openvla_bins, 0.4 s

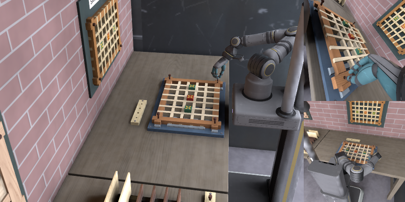R 383 -141 2076, 2 84 55, -94 20 -27, 6, tips 13 29 105, 18 46 105, 3 50 106. Base. Camera 1072, -2 -84 -54

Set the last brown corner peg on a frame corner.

127 131 127 133 127 129 0 127 127 128 128 128 128 128 128 128 128 128 128
